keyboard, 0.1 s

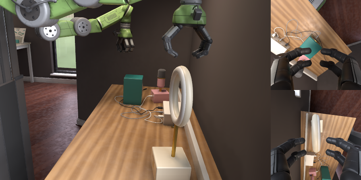R 156 101 675, 0 100 1, -100 0 -5, 52, tips 19 -34 133, 18 34 133, -18 34 133, -18 -34 133. L -60 200 1399, 0 100 1, -61 0 79, 21, tips 18 18 130, 18 -19 130, -18 -18 130, -18 18 130. Base. Camera 1292, 1 30 95, 100 -4 0

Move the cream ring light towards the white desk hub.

R> w1 L> w1
